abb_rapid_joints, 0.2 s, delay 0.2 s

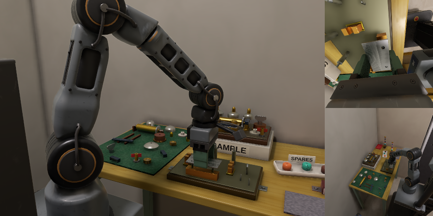R joints 37 7 125 1 46 -129, 343 -209 931, 3 0 -100, -100 -2 -3, 50. Torso joints 450. Base. Camera -324 -426 1261, 86 45 -25, 46 -89 -1
MoveAbsJ [36.9,7.1,125.4,1.1,46.3,-128.8], vmax, fine, tool0;
g_MoveTo 49.9;
Set_torso [449.6];
Set_base [0.0,0.0,0.0];

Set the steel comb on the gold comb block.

MoveAbsJ [36.9,8.1,125.9,1.1,44.7,-128.9], vmax, fine, tool0;
g_MoveTo 42.1;
